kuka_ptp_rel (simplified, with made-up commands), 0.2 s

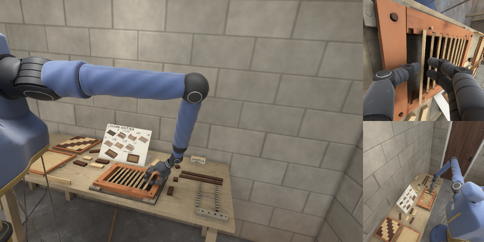R joints 56 100 -114 102 -19 32 22, 319 -648 69, 22 60 -77, 28 72 64, 14, tips 0 -18 175, 15 19 178, -15 19 178. Torso joints 924. Base. Camera -637 -641 790, 94 -18 -29, -16 -98 9

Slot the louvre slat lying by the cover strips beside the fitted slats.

GRIP(24.6)
SET_thumb({thumb_x 0.0, thumb_y -1.0, thumb_z 0.2})
